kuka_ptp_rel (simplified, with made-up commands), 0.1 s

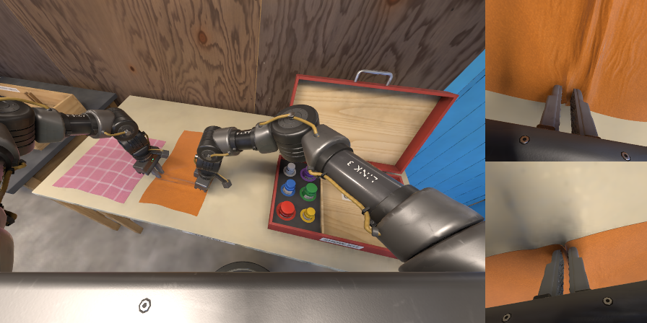R joints 77 -17 -115 64 -51 -4 99, 481 157 15, 8 25 -96, -96 29 0, 9. L joints 86 38 -125 80 -50 7 28, 542 360 14, -2 -8 -100, -96 28 -1, 14. Torso joints 792. Base. Head 0 54. Camera 121 -1 679, 59 0 -81, 0 -100 0

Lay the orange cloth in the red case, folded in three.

R: PTP_REL {A1 0.05, A2 -0.14, A3 -0.07, A4 -0.21, A5 -0.15, A6 0.15, A7 -0.14}
R: GRIP(4.6)
L: PTP_REL {A1 0.02, A2 -0.03, A3 0.00, A4 0.05, A5 0.07, A6 -0.17, A7 -0.18}
L: GRIP(8.3)
